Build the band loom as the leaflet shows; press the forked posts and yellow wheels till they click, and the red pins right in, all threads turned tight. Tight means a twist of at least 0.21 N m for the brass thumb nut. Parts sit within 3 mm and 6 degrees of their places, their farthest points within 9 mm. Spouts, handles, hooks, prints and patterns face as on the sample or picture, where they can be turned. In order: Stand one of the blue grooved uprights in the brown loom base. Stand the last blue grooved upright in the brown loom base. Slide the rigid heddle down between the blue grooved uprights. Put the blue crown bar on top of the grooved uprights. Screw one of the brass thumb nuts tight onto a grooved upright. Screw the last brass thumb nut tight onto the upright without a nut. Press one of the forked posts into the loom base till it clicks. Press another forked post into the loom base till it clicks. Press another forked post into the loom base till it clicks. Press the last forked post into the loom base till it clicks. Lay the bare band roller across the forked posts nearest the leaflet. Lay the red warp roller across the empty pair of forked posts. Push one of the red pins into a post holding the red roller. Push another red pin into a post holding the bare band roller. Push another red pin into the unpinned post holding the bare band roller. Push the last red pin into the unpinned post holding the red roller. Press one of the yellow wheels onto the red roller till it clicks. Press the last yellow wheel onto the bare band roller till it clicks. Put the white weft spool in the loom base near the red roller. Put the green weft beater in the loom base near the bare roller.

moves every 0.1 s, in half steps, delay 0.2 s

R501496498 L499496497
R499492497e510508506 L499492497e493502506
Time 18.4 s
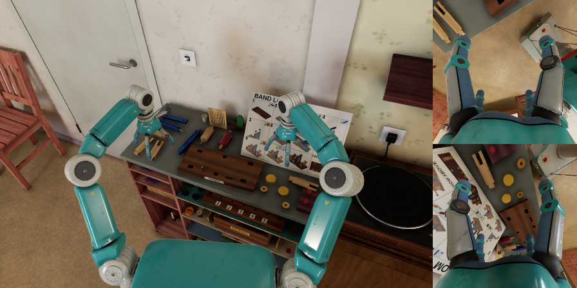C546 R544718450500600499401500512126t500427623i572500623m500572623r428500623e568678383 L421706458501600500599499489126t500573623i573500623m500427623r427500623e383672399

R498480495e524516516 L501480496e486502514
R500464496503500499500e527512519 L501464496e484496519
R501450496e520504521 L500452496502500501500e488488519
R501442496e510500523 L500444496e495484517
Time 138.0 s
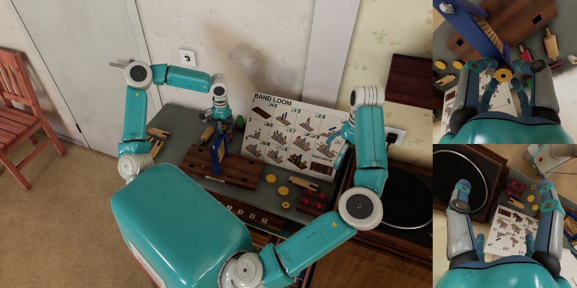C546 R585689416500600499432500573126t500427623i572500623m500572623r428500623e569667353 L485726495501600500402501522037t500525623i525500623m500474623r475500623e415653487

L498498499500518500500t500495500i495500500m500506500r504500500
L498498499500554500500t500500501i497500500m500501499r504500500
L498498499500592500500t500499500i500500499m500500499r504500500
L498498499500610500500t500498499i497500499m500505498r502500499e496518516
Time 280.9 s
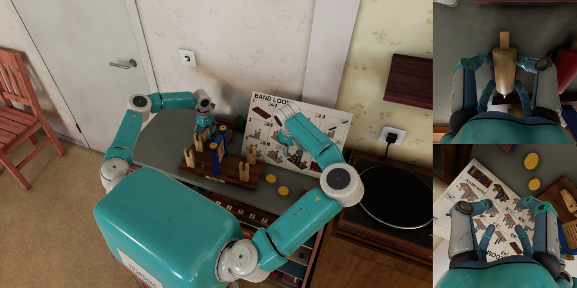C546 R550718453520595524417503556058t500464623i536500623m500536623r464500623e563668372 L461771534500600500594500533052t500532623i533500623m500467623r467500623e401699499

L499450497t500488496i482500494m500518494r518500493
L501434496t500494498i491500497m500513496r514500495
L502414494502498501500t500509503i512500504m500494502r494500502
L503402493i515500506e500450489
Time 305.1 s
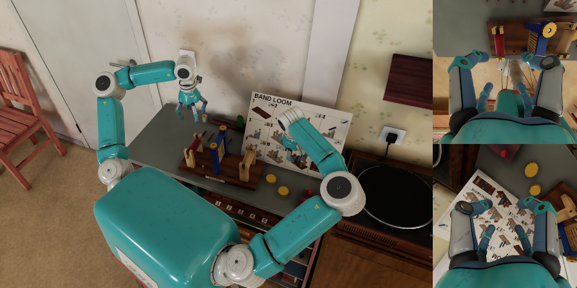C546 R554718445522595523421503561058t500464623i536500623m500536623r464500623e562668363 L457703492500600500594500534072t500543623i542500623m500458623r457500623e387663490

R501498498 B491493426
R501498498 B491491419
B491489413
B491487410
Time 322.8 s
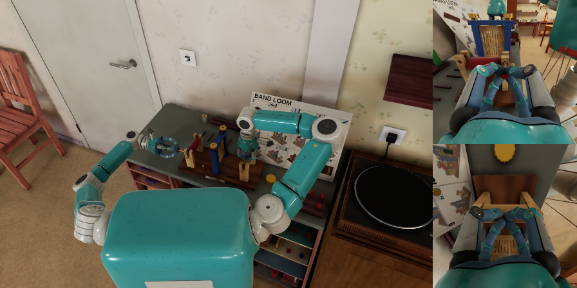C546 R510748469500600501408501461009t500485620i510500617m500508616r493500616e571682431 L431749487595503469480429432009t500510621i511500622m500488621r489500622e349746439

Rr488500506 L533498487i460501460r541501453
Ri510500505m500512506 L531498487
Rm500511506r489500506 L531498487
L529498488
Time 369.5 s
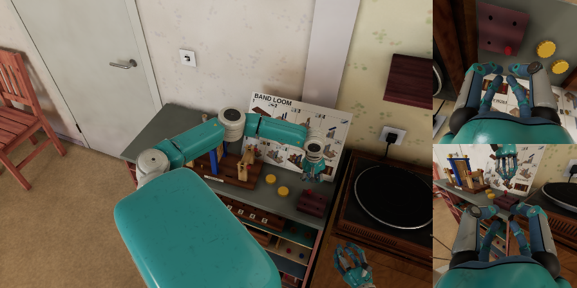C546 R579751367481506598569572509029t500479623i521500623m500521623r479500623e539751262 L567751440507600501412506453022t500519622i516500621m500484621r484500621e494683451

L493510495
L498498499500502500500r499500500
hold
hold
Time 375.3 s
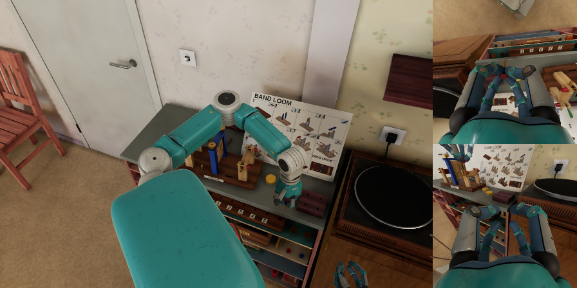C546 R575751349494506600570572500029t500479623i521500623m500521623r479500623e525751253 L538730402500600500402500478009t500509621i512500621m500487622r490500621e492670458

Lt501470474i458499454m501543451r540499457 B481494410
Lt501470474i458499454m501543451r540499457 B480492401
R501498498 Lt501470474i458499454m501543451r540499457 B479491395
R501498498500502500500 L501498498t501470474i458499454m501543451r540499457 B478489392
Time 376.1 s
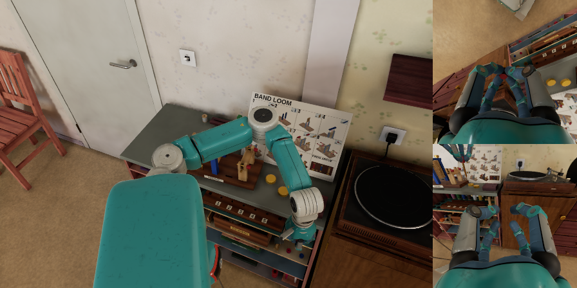C546 R554751301534506594564572472029t500479623i521500623m500521623r479500623e471751233 L541730364500600500402500518009t500509621i512500621m500487622r490500621e520670434

Lt501470474i458499453m501543450r539499457 B479480397
R500498500 Lt501470474i458499453m501543450r539499457 B480478402
Lt501470474i458499453m501543450r539499457 B481476406
Lt501470474i458499453m501543450r539499457 B482475412
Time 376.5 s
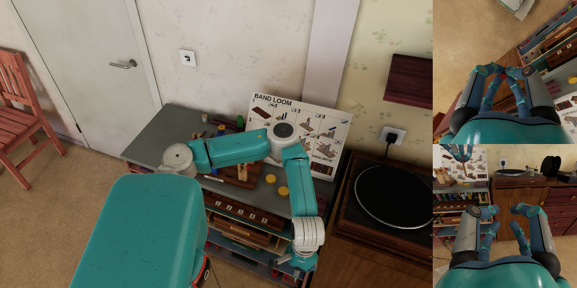C546 R537751279554506584556572458029t500479623i521500623m500521623r479500623e439751232 L538730344500600500408500540009t500509621i512500621m500487622r490500621e532670417

Lt501470474i458499453m501543449r539498457 B483473420
Lt501470474i458499453m501543449r539498457 B485471428
Lt501470474i458499453m501543449r539498457 B487469435
L500498500t501470474i458499453m501543449r539498458 B489468448
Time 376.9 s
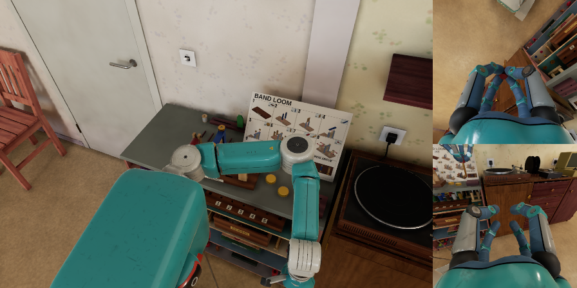C546 R523751267566506575549572451029t500479623i521500623m500521623r479500623e416751235 L533730331500600500415500553009t500509621i512500621m500487622r490500621e540670401

R502498501500498500500 Lt501470474i458499453m501543449r539498458 B491466464
L501498503t501471474i458499453m501543449r539498458 B493465478
R501498503 Lt501471475i458499453m501543449r539498458 B491464491
L497496503t501471475i458499453m501543449r539498458 B482464504
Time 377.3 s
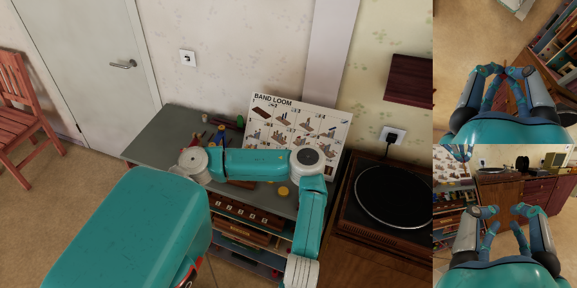C546 R512751259574506567543572445029t500479623i521500623m500521623r479500623e403751239 L530730320500600500422500563009t500509621i512500621m500487622r490500621e545670390

R496494505 Lt501471475i458499453m501543449r539498458 B469465506
L492494503t501471475i458499453m501543449r539498458 B459467510
L495496502t501471475i458499453m501543449r539498458 B450469517
Lt501471475i458499453m501543449r539498459 B443471524
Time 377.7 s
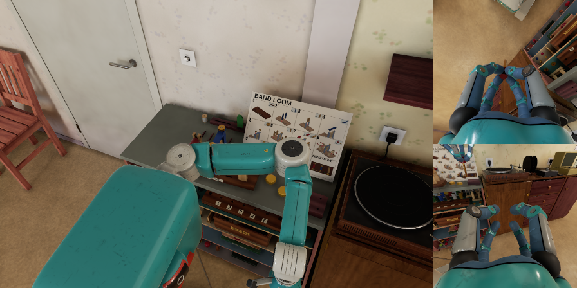C546 R509751268569506572547572449029t500479623i521500623m500521623r479500623e402751240 L522730330500600500418500557009t500509621i512500621m500487622r490500621e535670399

R501498503 Lt501471475i458498453m501543449r539498459 B438473529
L497496501t501471475i458498452m501543448r539498458 B434476532
Lt501471475i458498452m501543448r539498458 B433479532
Lt501471475i458498452m501543448r539498458 B435482532
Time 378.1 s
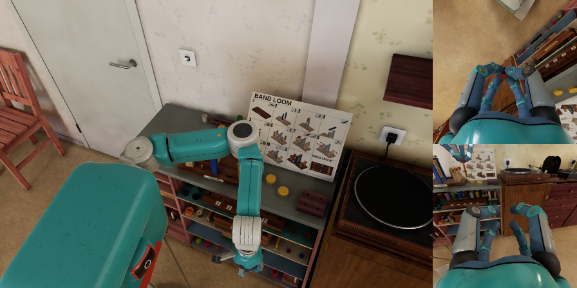C546 R494751286558506581554572456029t500479623i521500623m500521623r479500623e393751244 L498730350500600500411500545009t500509621i512500621m500487622r490500621e503670419

Lt501471475i458498452m501543448r539498458 B440484529
Lt501471475i458498452m501543448r539498459 B446487524
Lt501471475i458498452m501543448r539498459 B455488517
R500498500 Lt501471475i458498452m501543448r539498459 B466490508
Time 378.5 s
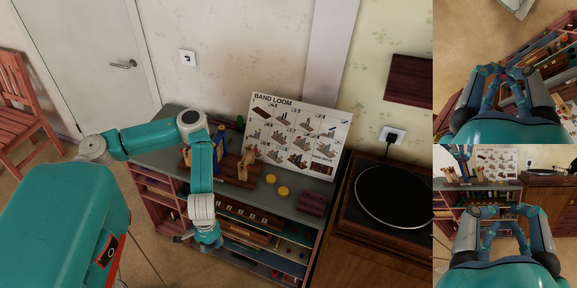C546 R476751304546506589560571464029t500479623i521500623m500521623r479500623e382751247 L470730368500600500405500531009t500509621i512500621m500487622r490500621e464670437

Lt501471475i458498452m501543448r539498459 B478491498
Lt501471476i458498452m501543448r539498459 B489491489
Lt501471476i458498452m501543448r539498459 B497491491
Lt501471475i458498452m501543447r539498459 B502491506
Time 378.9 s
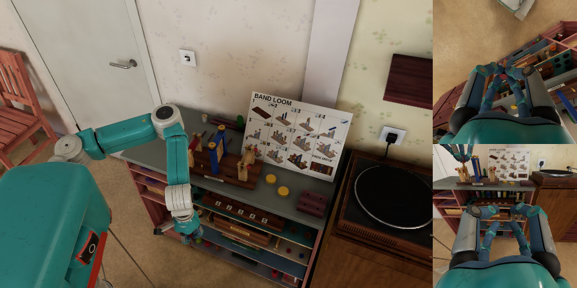C546 R467751311540506591562571468029t500479623i521500623m500521623r479500623e375751248 L457730374500600500403500525009t500509621i512500621m500487622r490500621e443670444

Lt501471475i458498452m501543447r539498459 B505491524
Lt501471475i458498452m501543447r539498459 B507491541
L497498501t501471475i458498451m501543447r539498459 B510492555
R501498503 Lt501471475i458498451m502543447r539498459 B513494562
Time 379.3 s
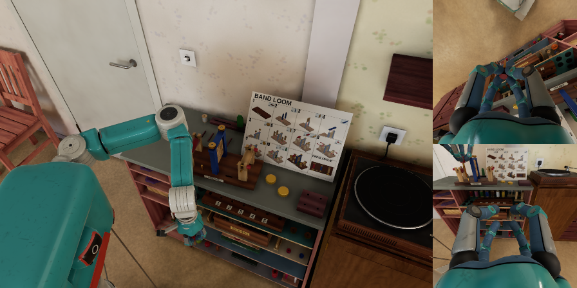C546 R470751311540506591562572468029t500479623i521500623m500521623r479500623e376751248 L460730374500600500403500525009t500509621i512500621m500487622r490500621e446670443

L503500503500498500500t501471475i458498451m502543447r539498459 B516495573
Lt501471475i458498451m502543447r539498459 B519497582
Lt501471475i458498451m502543447r539498459 B521499588
R501498503 Lt501471476i458498452m502543447r539498460 B522502591
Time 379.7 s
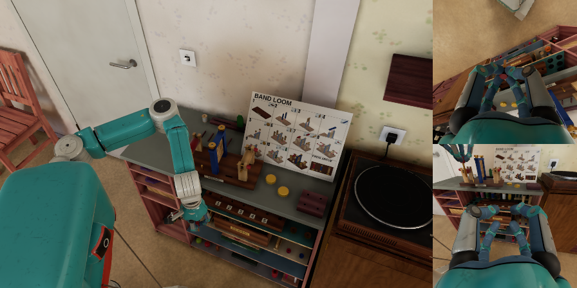C546 R479751324529506596566572476029t500479623i521500623m500521623r479500623e396751250 L462730386500600500401500513009t500509621i512500621m500487622r490500621e439670453

Lt501471476i458498452m502543447r539498460 B524504592
Lt501471476i458498452m502543447r539498460 B526507588
L499498502t501471476i458498451m502543447r539498460 B528510582
Lt501471476i458498451m502543447r539498460 B529512575
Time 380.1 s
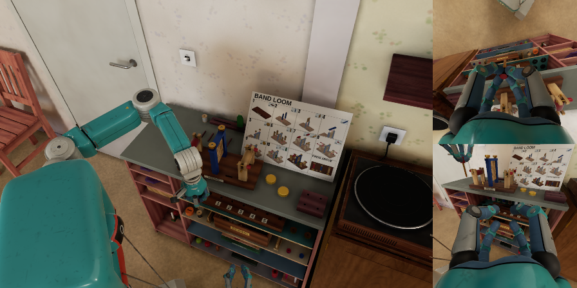C546 R494751357502506600570572495029t500479623i521500623m500521623r479500623e429751261 L461730411500600500401500485009t500509621i512500621m500487622r490500621e423670468

Lt501471476i458498451m502543447r539498460 B529514562
Lt501471476i458498451m502543447r539498460 B527516554
Lt501471476i458498451m502543447r539498460 B526518553
L500498500t501471476i458498451m502543447r539498460 B524521549
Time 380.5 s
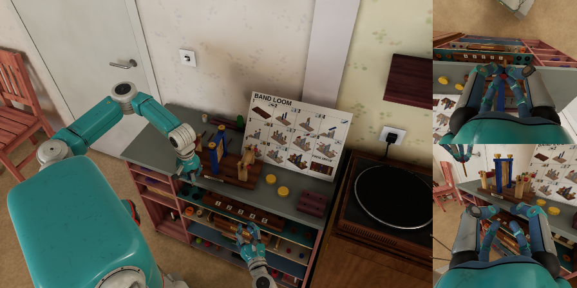C546 R500751389477506597569572512029t500479623i521500623m500521623r479500623e465751283 L454730434500600500408500461009t500509621i512500621m500487622r490500621e401670481

Lt501471476i458498451m502543447r539498460 B521523545
Lt501471476i458498451m502543446r539498460 B519525539
R499498497 Lt501471476i458498451m502543446r539498460 B516527531
Lt501471476i458498451m502543447r539498460 B513528523
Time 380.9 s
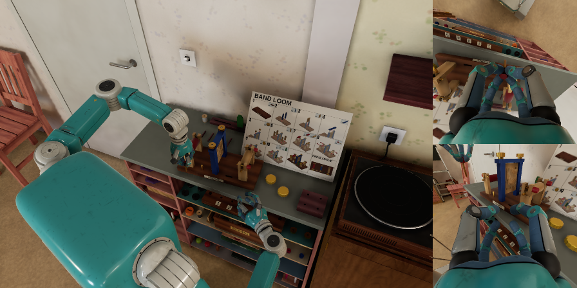C546 R501751422455506589564572528029t500479623i521500623m500521623r479500623e489751308 L446730455500600500420500440009t500509621i512500621m500487622r490500621e384670487

Lt501471476i458498450m502543446r539498460 B510530516
Lt501471476i458498450m502543446r539498460 B507531507
Lt501471476i458498450m502543446r539498460 B504532498
R500496496 L501496498500502500500t501471476i458498450m502543446r539498460 B500533489
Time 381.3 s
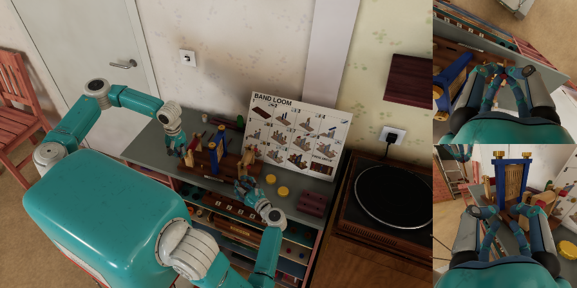C546 R498751440444506583560572536029t500479623i521500623m500521623r479500623e502751326 L439730465500600500428500431009t500509621i512500621m500487622r490500621e373670489

L500496496t501471476i458498450m502543446r539498460
Lt501471476i458498450m502543446r539498460
Lt501471476i458498450m502543446r538497460
Lt501471476i458498450m502543446r538497460
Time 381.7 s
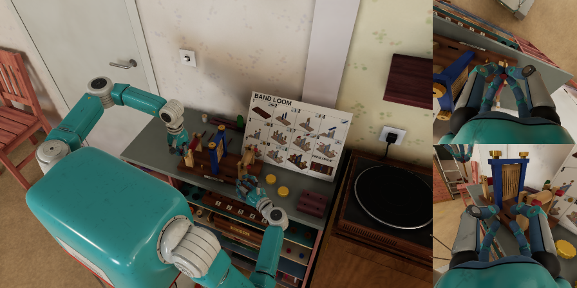C546 R500751438446506584561572534029t500479623i521500623m500521623r479500623e503751327 L442730466500600500426500433009t500509621i512500621m500487622r490500621e375670491

Lt501472476i458498450m502543446r538497461
Lt501472476i458498450m502543446r538497461
Lt501472476i458498450m502543446r538497461
Lt501472476i458498450m502543446r538497461
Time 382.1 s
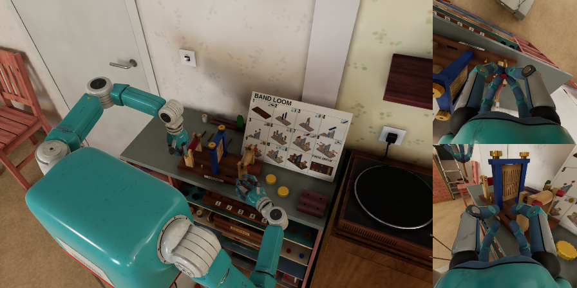C546 R500751439445506583560572535029t500479623i521500623m500521623r479500623e503751327 L441730466500600500426500432009t500509621i512500621m500487622r490500621e375670491

R500498500 Lt501472477i458498450m502543446r538497461
Lt501472477i458498450m502543446r538497461
R504492500496500494500t500502499i498500499m500497499r504500498 L497494507496494494500t501472477i458498450m502543446r538497461 B500500500
R516482504487498480500t500509496i488500495m500488495r513500494 L493490523491484484500t501472477i458498450m502543446r538497461
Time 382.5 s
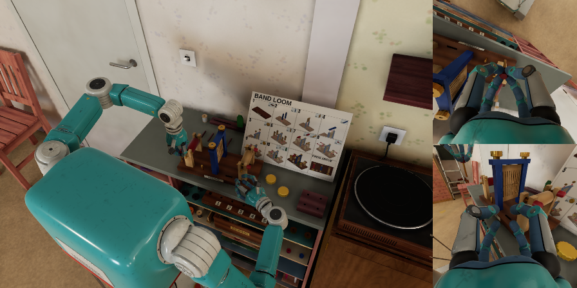C546 R500751439445506583560572535029t500479623i521500623m500521623r479500623e503751328 L441730466500600500427500432009t500509621i512500621m500488622r490500621e374670491

R529474514477496467500t500503499i496500499m500495498r505500498 L489486545483474472500t501472477i458498450m502543446r538497461
R535460520470494456500t500509496i487500494m500487494r513500494 L480482555477466461500t501472477i458498450m502543446r538497462
R537454526465490447500t500496502i506500503m500506503r493500503 L476482566471460454500t501472477i458498450m502543446r538497462
R543456537458488442500 L479488575464456451500t502472477i458498450m502543446r538497462
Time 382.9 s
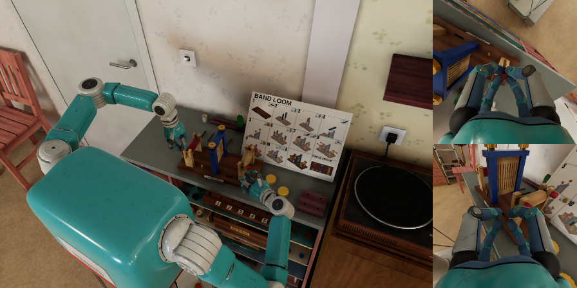C546 R505748442446526580572564528017t500484621i515500620m500514620r486500620e513746329 L440728473516598492437504422009t500509621i512500621m500488622r490500621e365672494

R540460546454486443500 L482498583456456453500t502472477i458498450m502543446r538497462
R527466552453484445500 L481504581452460453500t502472477i458498450m502543446r538497462
R509472558453480445500t500499501 L480514578449462454500t502472477i458498450m502543446r538497462
R491482565452476448500 L480524576444466456500t502472477i458498450m502543446r538497462
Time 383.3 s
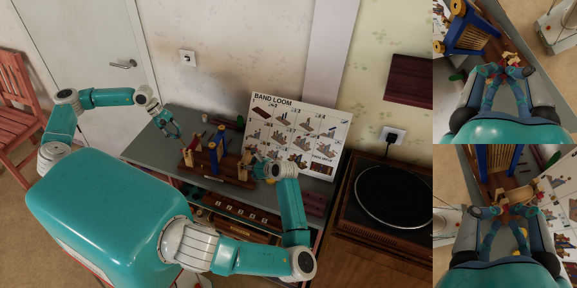C546 R512741449456564563589540521024t500481622i519500622m500518623r481500622e534725345 L436726487549585479463499407009t500509621i512500621m500487622r490500621e338681492

R478492567452476453500 L483538571442470457500t502472477i458498450m502543446r538497462
R467500560452476457500 L486552561437474458500t502472477i458498450m502543446r538497462
R464502546458478464500 L489560545438480460500t502472477i458498450m502543446r538497462
R467502534466482471500 L492564531442486462500t502472477i458498449m502543445r538497462
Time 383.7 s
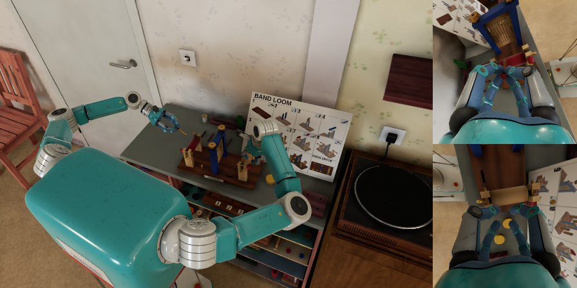C546 R512739461480594528595512528026t500480623i520500623m500520623r480500623e534706377 L432732504580552468483469407009t500509621i512500621m500487622r490500621e327699486

R478502522477488482500 L496558520449490467500t502472477i458498449m502543445r538497462
R490500509490494492500 L498548510458494475500t502472477i458498449m502543445r538497462
R498498499 L499532504472498484500t502472477i458498450m502542446r538497462
Lt502472477i458498450m502542446r538497462
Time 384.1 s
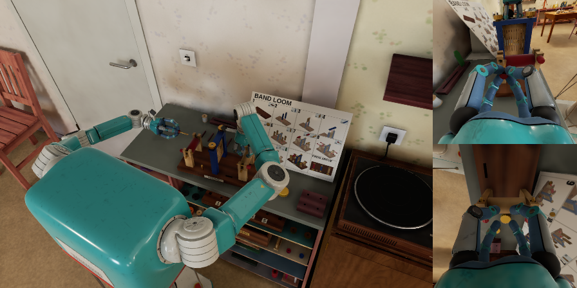C546 R506740469500600499592500540026t500480623i520500623m500520623r480500623e521696398 L430746512593508465478434428009t500509621i512500621m500488621r490500621e334722478

Lt502472477i458498450m502542447r538497462
Lt502472477i458498449m502542447r538497462
Lt502472477i458498449m502542447r538497462
R500502500 Lt502472477i458498450m502542447r538497462
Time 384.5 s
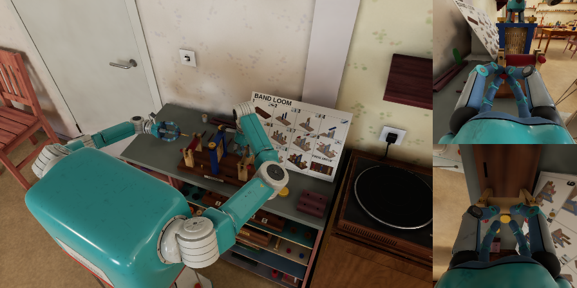C546 R506740469500600500591500541026t500480623i520500623m500520623r480500623e521695399 L430749512594500465475429434009t500509621i512500621m500488621r490500621e339726476

R501514503500502500500 Lt502472477i458498450m502542447r538497462
R501524503 Lt502472478i458498450m502542448r538497463
R501528503 Lt502472477i458498449m502542447r538497462
R501528503 Lt502472478i458498450m502542447r538497463
R502526501 Lt502472477i458498449m502542446r538497462
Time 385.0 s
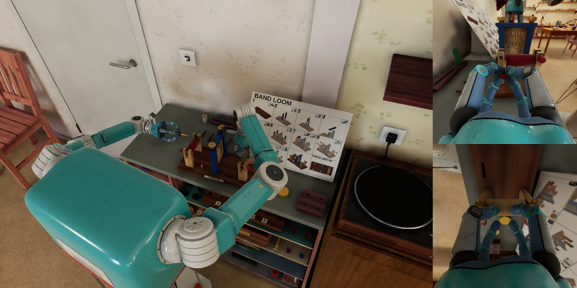C546 R507744470500600500592500540026t500480623i520500623m500520623r480500623e520697399 L430749512594500465475429434009t500509621i512500621m500488621r490500621e339726476

R498522499 Lt502472478i458498450m502542447r538497463
R498528499r500500501 L500500500t502472477i458498450m502542447r538497463
R498530499m500502502 Lt502472477i458498449m502542447r538497462
R498530499 Lt502472477i458498449m502542447r538497462
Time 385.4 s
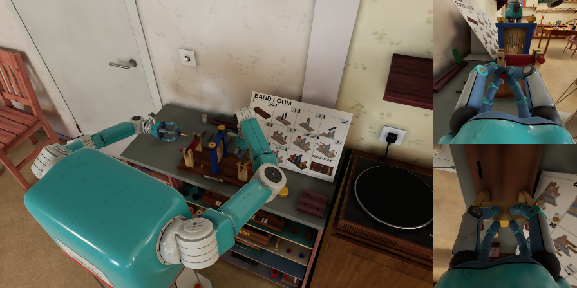C546 R507747470501600501592499540026t500480623i520500623m500519622r479500622e519698399 L430748512594500465475429434009t500510622i512500621m500488621r490500621e339726476

Ri500500501 Lt502472477i458498450m502542447r538497463
Lt502472477i458498450m502542447r538497463
Rm500503503r501500502 Lt502472477i458498450m502542447r538497463
L503500503500498500500t502472478i458498450m502542447r538497463
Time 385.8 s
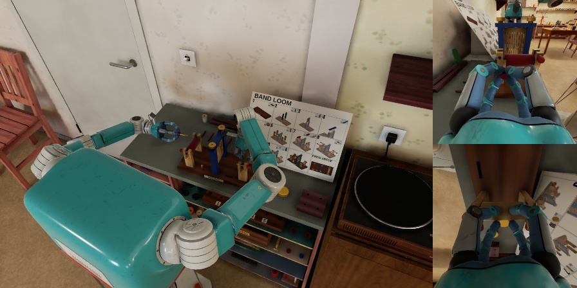C546 R507747470501600501592499540026t500480623i520500623m500519622r479500622e519698399 L430749512594500465475429434009t500510621i511500621m500488621r490500621e339726476

L509500506t502472478i458498450m502542447r538497463
Rm500504503 L514500508501498503500t502472478i458498450m502542447r538497463
L519500507501498503500t502472478i458498450m502542447r538497463
L517500505501496503500t502472477i458498450m502542447r538497463
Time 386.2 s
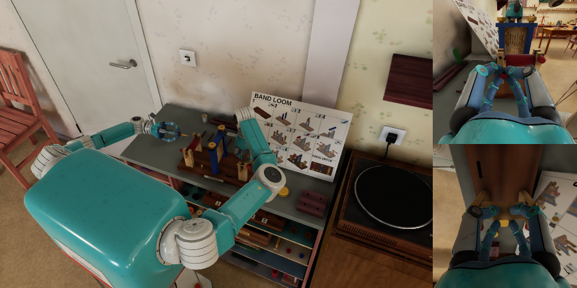C546 R507747470501600501592499540026t500480623i520500623m500519622r480500623e519698399 L431749512594500466476430433009t500510622i511500621m500488621r490500621e339726476

Rm500505503 L514502501t502472477i458498450m502542447r538497463
Ri500500502 L513502501t502472477i458498450m502542447r538497463
L513500501t502472477i458498450m502542447r538497463
Rm500506503 L513500499t502472477i458498450m502542447r538497463
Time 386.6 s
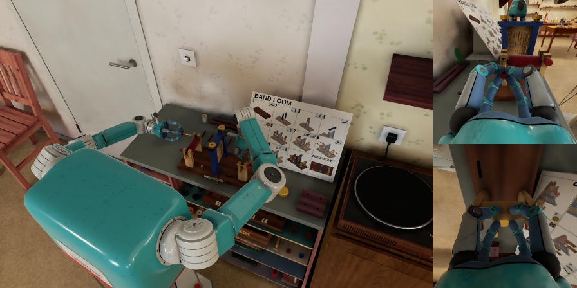C546 R507747470501600501592498540026t500480623i520500623m500519623r480500623e519698399 L434749512595502468478430432009t500510622i511500621m500488621r490500621e341726477

R498532499497502503500 L514500497t502472477i458498449m502542446r538497463
Ri500500501 L519500495t502472477i458498450m502542447r538497463
Rm500507503 L525500493t502472477i458498451m502542447r538497463
L532500489t502472477i458498452m502542447r538497463
